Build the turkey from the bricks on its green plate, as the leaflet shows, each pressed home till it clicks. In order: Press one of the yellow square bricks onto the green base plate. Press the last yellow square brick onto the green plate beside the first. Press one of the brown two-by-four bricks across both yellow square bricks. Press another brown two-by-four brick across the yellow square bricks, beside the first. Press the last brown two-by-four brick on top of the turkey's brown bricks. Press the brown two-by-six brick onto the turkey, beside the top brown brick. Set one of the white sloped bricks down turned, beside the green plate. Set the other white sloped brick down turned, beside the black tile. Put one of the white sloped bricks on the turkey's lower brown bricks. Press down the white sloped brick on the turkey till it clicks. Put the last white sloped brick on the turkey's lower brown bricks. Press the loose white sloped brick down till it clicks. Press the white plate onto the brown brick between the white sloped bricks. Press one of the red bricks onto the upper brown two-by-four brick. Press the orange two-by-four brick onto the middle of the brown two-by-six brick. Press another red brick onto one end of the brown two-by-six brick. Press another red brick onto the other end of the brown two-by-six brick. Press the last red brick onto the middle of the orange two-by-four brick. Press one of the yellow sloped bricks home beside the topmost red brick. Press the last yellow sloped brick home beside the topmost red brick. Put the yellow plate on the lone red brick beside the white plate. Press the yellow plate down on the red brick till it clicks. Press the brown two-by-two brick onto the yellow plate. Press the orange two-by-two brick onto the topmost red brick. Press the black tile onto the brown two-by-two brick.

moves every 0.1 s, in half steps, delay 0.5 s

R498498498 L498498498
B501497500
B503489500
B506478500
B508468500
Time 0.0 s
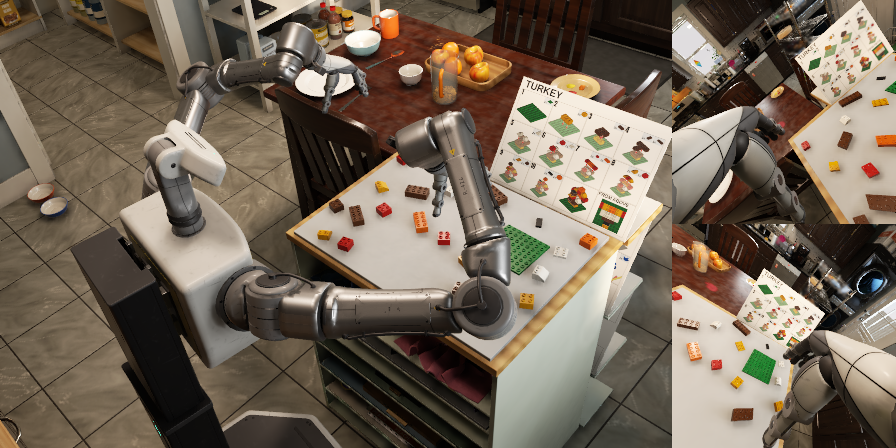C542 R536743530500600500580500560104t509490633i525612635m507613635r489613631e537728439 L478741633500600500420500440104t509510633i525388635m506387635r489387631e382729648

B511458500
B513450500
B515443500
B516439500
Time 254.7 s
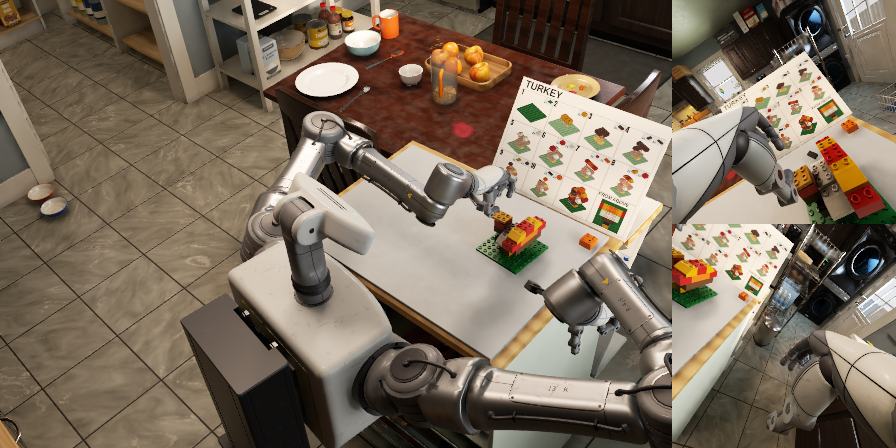C542 R594783464500600500580500560074t511506634i525596635m507596635r489543571e587702367 L570785569531594515431533436019t516474622i517424624m507453580r489457571e462742594

Lt511440493i504443495m497442555r497473551
Lt512436480i507439479m498395530r493418551
Li509460478m500396492r493395518
Li508482486r495416481
Lt502492492m501488491r499472485
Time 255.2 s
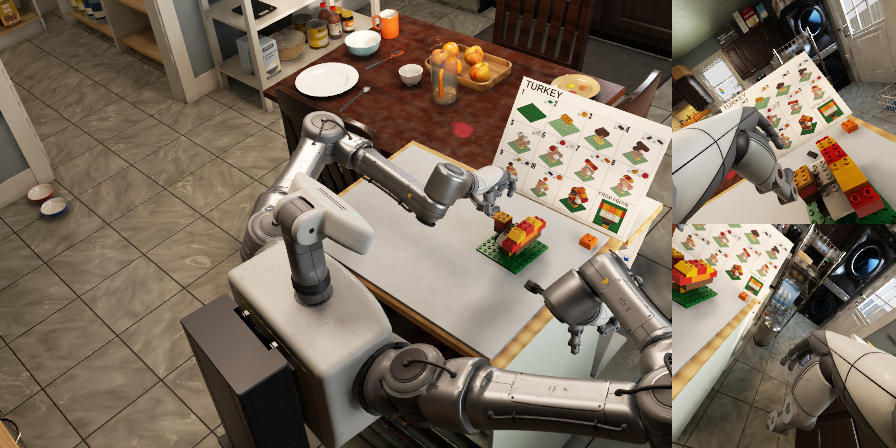C542 R594783464500600500580500560074t511506634i525596635m507596635r489543571e587702367 L571785569531594515431533436018t516469623i516416626m507453585r489457573e462742594

Lt500500499i499511511m500506505r500495495
Lt498511500i491541528m499550522r501525515
Lt496530496i490576530m500596501r504577511
Lt493549485i495580516m502599461r507600473
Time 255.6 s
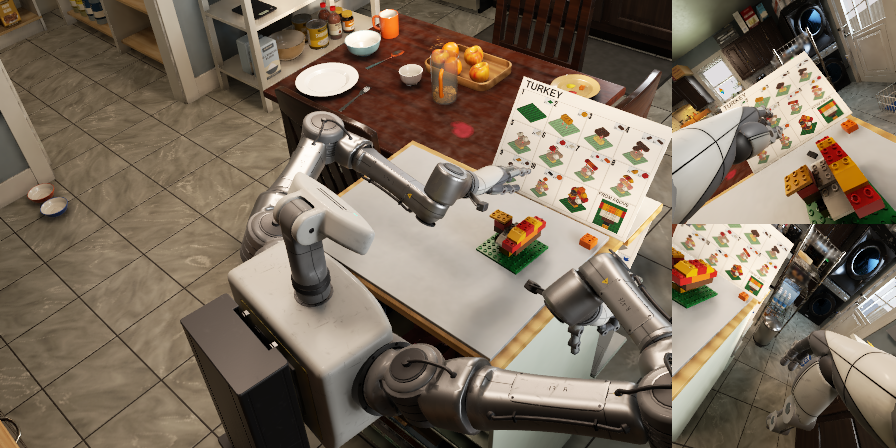C542 R594783464500600500580500560074t511506634i525596635m507596635r489543571e587702367 L571785569531594515431533436036t528405610i523351611m504354627r483382629e462742594

Lt495539484i500560501m503559450r507573444
Lt498520485i502533496
Lt499507495i501513497
Lt500502499m500501494r500500495
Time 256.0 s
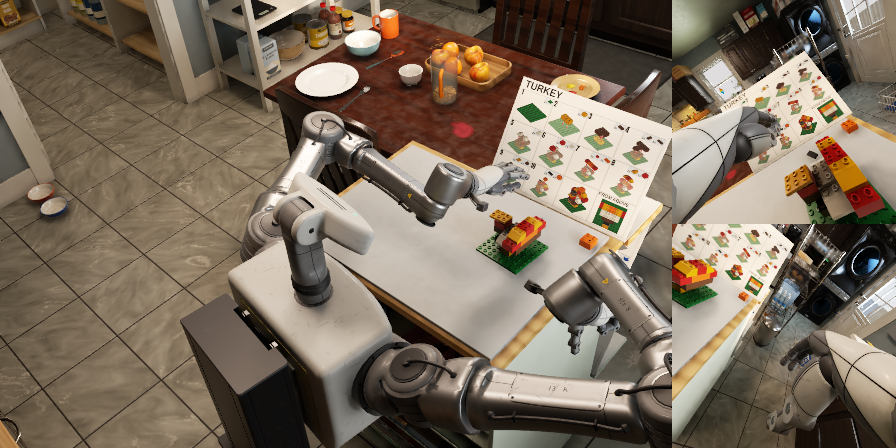C542 R594783464500600500580500560074t511506634i525596635m507596635r489543571e587702367 L570785569531594515431533436015t529403604i521373628m504371633r482366622e462742594

L498500500t500502499i500503499m500500495
L498506500t500502499m500500496
L498514500i500502499
L498520500t500501498
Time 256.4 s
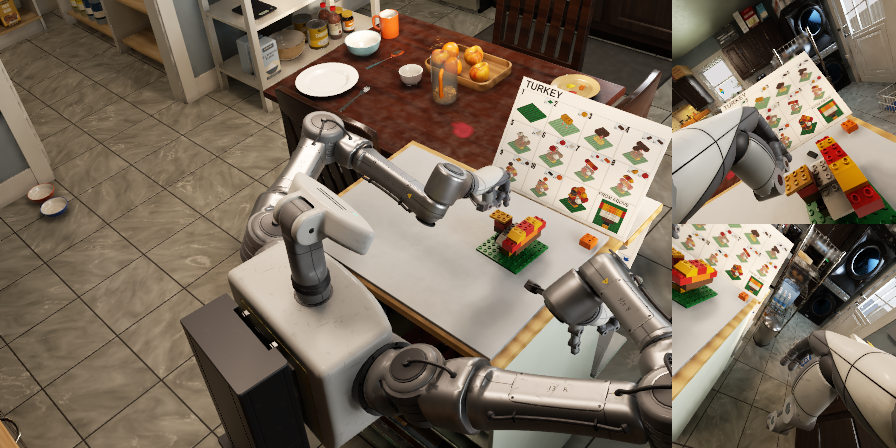C542 R594783464500600500580500560074t511506634i525596635m507596635r489543571e587702367 L570785569531594515431533436000t523449590i519444636m506453586r489456574e462742594

L498520500
L498520500
L496518499t500500499
L496512499500500500500
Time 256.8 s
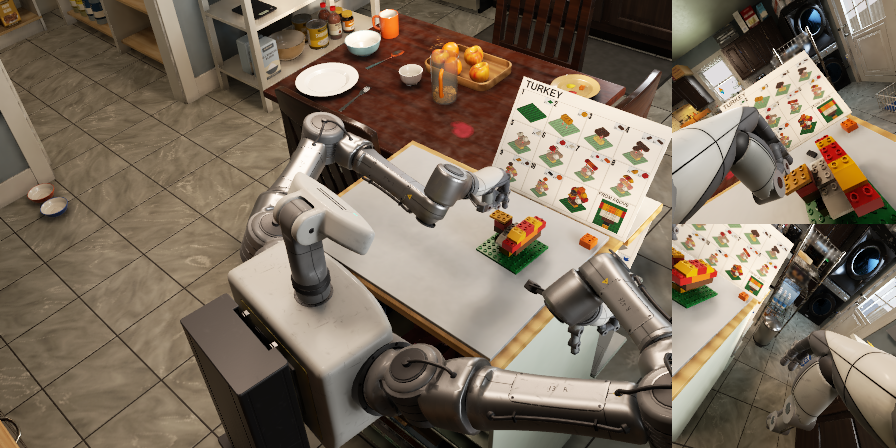C542 R594783464500600500580500560074t511506634i525596635m507596635r489543571e587702367 L571786569530594515431533436000t522452589i519448635m506453581r489456571e462742594

L498508500
L500508498i499497501
L500510498
L500510498e504500499
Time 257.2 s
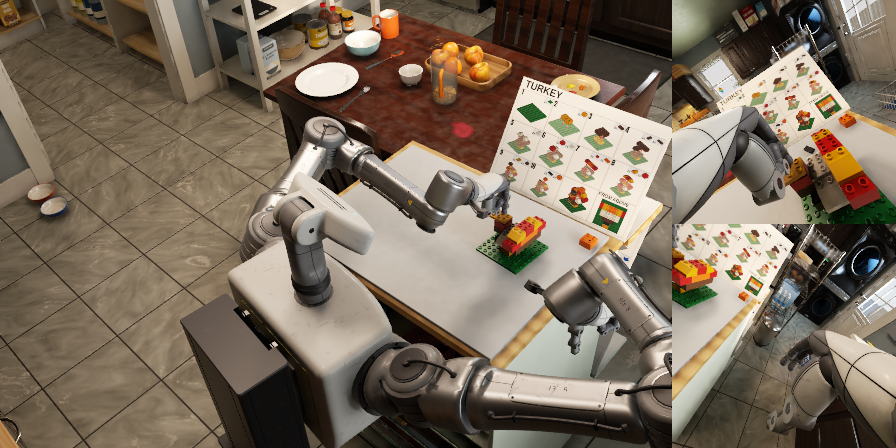C542 R594783464500600500580500560074t511506634i525596635m507596635r489543571e587702367 L571790569530594515431533436000t522452587i519449634m506453580r489456571e462745594

L500512498i499497501
Li499497501
hold
hold
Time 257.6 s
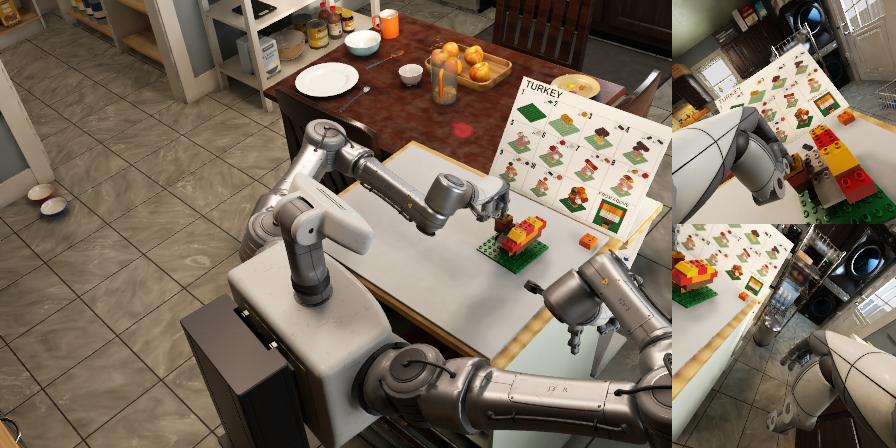C542 R594783464500600500580500560074t511506634i525596635m507596635r489543571e587702367 L571793569531594515431533436000t523452587i519449634m506453580r489456571e463747594

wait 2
L500514500
L500516498
hold
Li500498500
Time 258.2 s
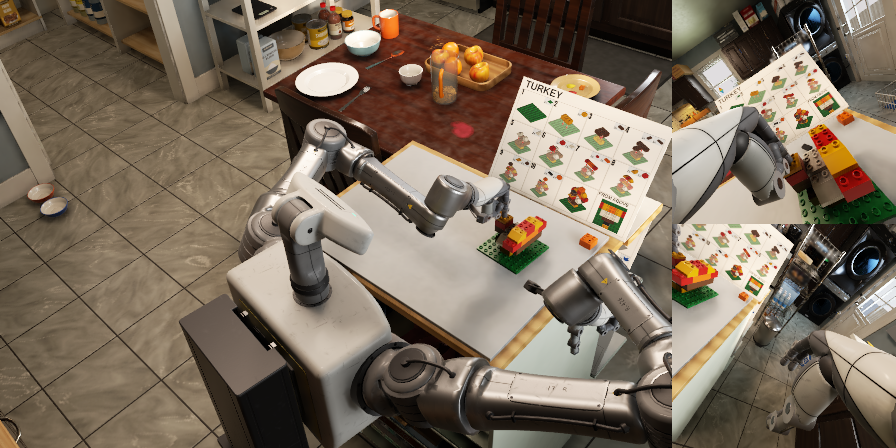C542 R593783464500600500580500560074t511506634i525596635m507596635r489543571e587702368 L571793568531594516431533436000t523452587i518448634m506453580r489456571e463747594

Li500499500
hold
Li500498501
Li501505498
Li500501500
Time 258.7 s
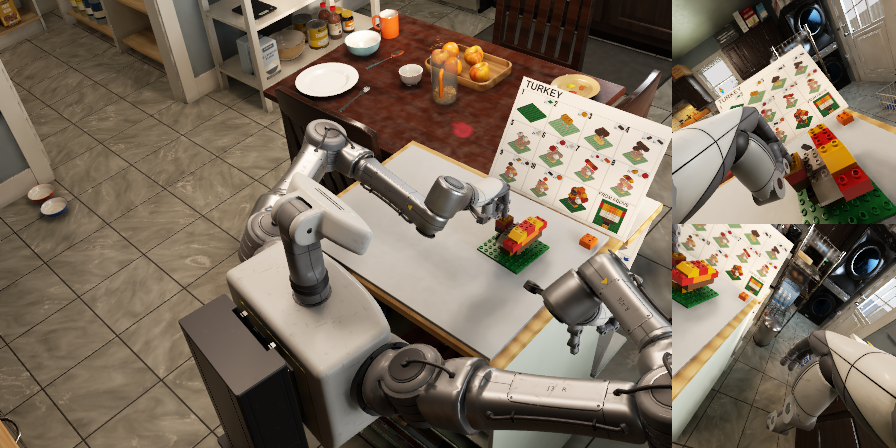C542 R593783464500600500580500560074t511506634i525596635m507596635r489543571e587702368 L571793568531594516431534436000t523452587i518447635m506453580r489456571e463747593

Li500503499
Li501504499
L496508497i501506497
L493500494i501507497
L489492492i501508497
L486484491
L487474495500500502500
